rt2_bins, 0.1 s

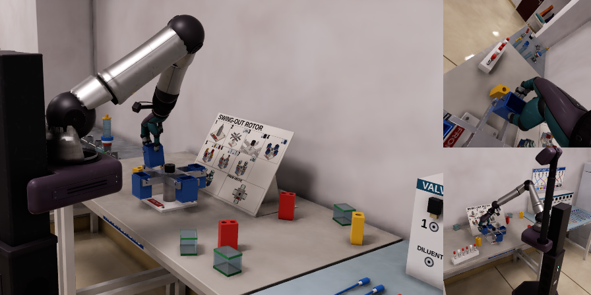R 536 229 178, 13 -3 -99, 23 97 0, 36, tips 15 23 124, 23 74 125, 6 74 125, -10 43 56, -22 42 51. Base. Camera -640 -1048 589, 75 62 -23, 64 -77 3

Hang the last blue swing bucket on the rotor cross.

0 129 128 122 130 134 128 199 128 128 128 128 128 128 128 128 128 128 128 128 128 128 128 128 128 128
